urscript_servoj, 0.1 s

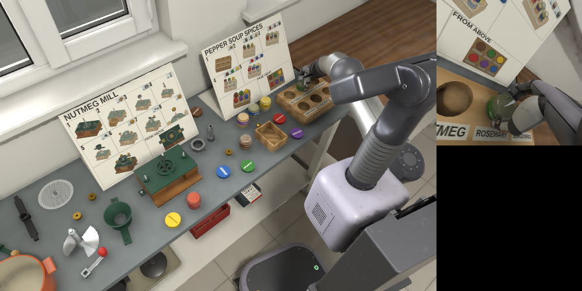R joints 112 2 -28 68 70 -20 -52, 645 -323 70, 0 0 -100, 96 -27 0, 40, tips 13 12 104, 20 65 105, 4 63 105, -8 37 46. Torso joints 687. Base. Camera -172 446 1019, 55 -25 -79, -41 -91 0
servoj([1.9510, 0.0338, -0.4896, 1.1829, 1.2280, -0.3419, -0.8992])
rq_move(128)
set_thumb([0.013, 0.012, 0.104])
set_index([0.020, 0.065, 0.105])
set_middle([0.004, 0.063, 0.105])
set_ring([-0.008, 0.037, 0.046])
set_torso([0.687])
set_base([0.000, 0.000, 0.0000])

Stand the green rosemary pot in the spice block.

servoj([1.9586, 0.0427, -0.4752, 1.1844, 1.1943, -0.3345, -0.8814])
rq_move(121)
set_thumb([0.013, 0.010, 0.104])
set_index([0.019, 0.067, 0.105])
set_middle([0.004, 0.065, 0.105])
set_ring([-0.008, 0.036, 0.047])
set_base([0.000, 0.000, -0.0003])
